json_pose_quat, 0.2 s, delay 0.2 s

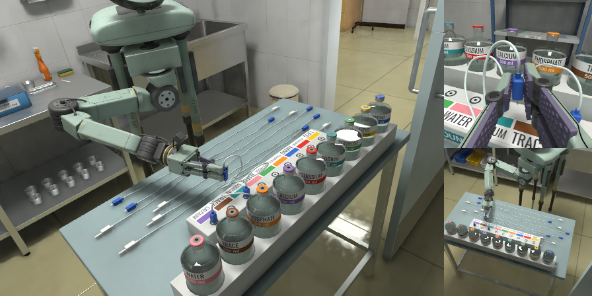R 761 63 143, 74 67 -5, 67 -74 6, 14. Base. Camera 1464 -99 666, -82 21 -53, 31 94 -12
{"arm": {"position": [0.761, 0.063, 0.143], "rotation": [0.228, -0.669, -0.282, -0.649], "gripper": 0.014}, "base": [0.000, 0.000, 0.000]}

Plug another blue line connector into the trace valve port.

{"arm": {"position": [0.797, 0.056, 0.107], "rotation": [0.178, -0.711, -0.188, -0.654], "gripper": 0.000}}
